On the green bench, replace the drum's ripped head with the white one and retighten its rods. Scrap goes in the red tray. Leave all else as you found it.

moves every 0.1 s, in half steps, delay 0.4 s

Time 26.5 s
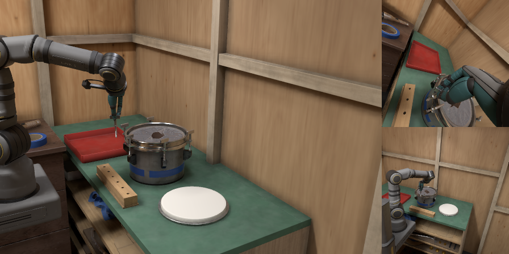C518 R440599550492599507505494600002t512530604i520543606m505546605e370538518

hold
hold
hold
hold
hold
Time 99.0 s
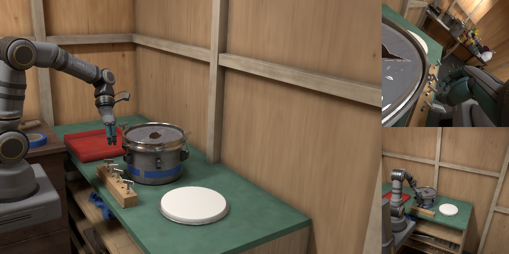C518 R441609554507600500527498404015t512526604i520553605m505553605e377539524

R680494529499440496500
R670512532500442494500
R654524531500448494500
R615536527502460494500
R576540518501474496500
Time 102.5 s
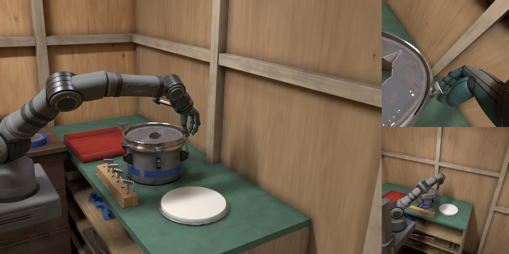C518 R501609563497599510561494579014t510526604i520553605m505553605e418562504

R510498503t501494500i500505500m500505500
R525494508t501491500i500508500m500508500
R538494519t501491499
R542494532t501495499
R530498545
R508500553t500501500
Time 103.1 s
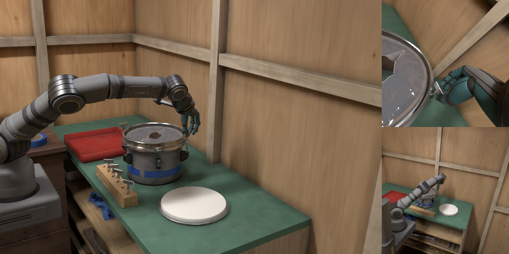C518 R503609563496599510559495580023t512522605i520557605m505557605e419564505

R482500549
R460498533t501503500
R449498509
R450498480t502503500
R467500458t502501501
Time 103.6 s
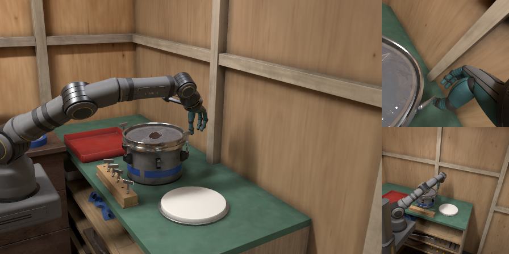C518 R507608571496599509559495580033t512515604i520561605m505561605e424569513

R494500448t502499501
R522500452
R545498470t500497501
R552500496t498497500
R547500524t497498500
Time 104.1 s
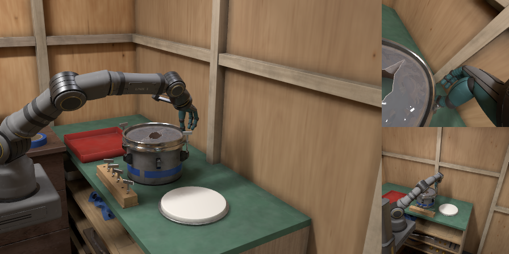C518 R499608568497599510560494580027t514521604i520561605m505561605e418561506

R526500542t497500500
R500500552t498502500
R475498545
R455498528t500504499
R449498500
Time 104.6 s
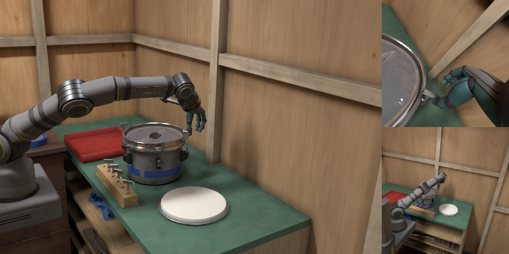C518 R507608568496599510559495580033t513515605i520561605m505561605e424568511

R454498473
R475500454t502500500e476480457
R503500446t503498500
R529500457t502497501
R548500476
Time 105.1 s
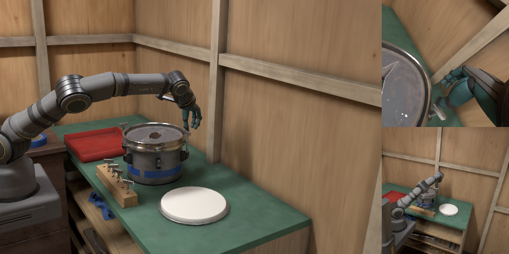C518 R501608572496599510559494580027t511521604i520561605m505561605e419562509

R552500502t498497501
R543500531
R521500547t497500500
R494500553t498502499
R470498541t499503499
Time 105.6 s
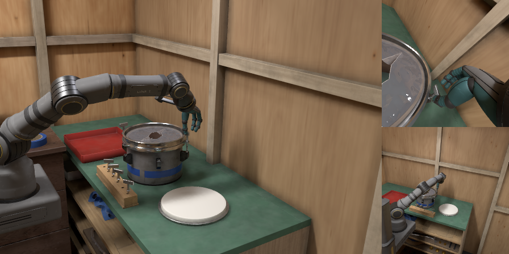C518 R505607565496599510560495580031t515517605i520561605m505561605e422566507

R453496521
R450498492t502503500
R458500468
R482500452
R510500449t502498500
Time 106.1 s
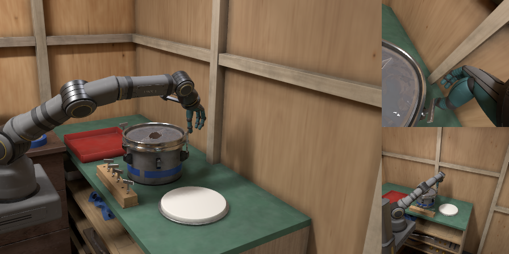C518 R504607573496599509559495580030t510518604i520561605m505561605e422566512

R534500460t501497500
R552500483t500496500
R549500510t498496501
R539500536t497499500
R513500550t497501500
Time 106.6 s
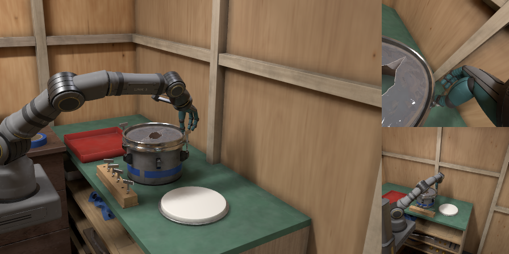C518 R501607566496599510559494580028t515520604i520561605m505561605e419563506

R485498552t498503500
R463498536
R450496513t501504500
R452498485
R465500459t503501500
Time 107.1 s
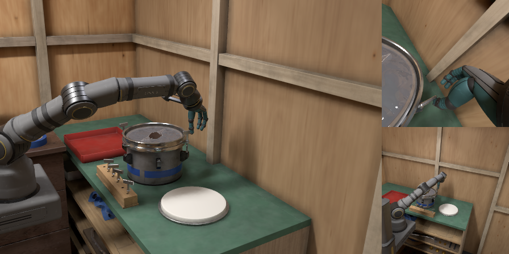C518 R507607571496599509559495580033t511515605i520561605m505561605e424569513

R489500450
R517500455
R529500467t500497500
R526500483
hold
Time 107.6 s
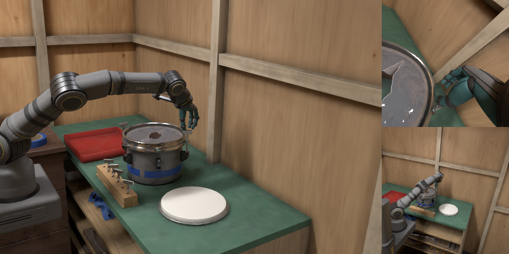C518 R499607569496599510559494580027t513521604i520561605m505561605e418561507

Rt499499500
hold
hold
R488500498t500503500i500498500m500498500
R476502496t500505500i500496500m500496500
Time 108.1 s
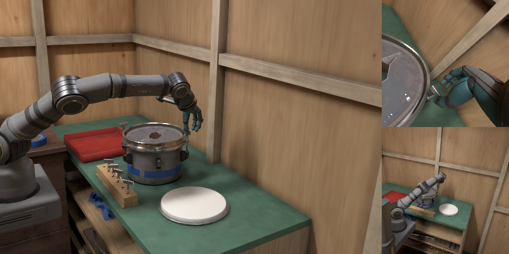C518 R503607565496599510559495580030t513518604i520561605m505561605e420564507

R476502496t500505500m500496500
Rt500504500i500496500m500496500
Rt500504500i500496500m500496500
Rt500504500i500496500m500496500
Rt500504500i500496500m500495500
R500500500t500504500i500496500m500495500
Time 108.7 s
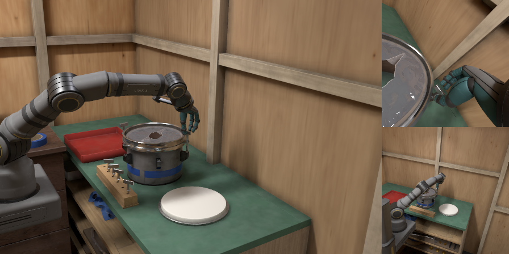C518 R500607564496599510560494580021t513523604i520557605m505557605e417561505

Rt500504500i500496500m500495500
Rt500504500i500496500m500495500
Rt500504500i500496500m500495500
Rt500505500i500495500m500495500
Rt500501500i500499500m501500500
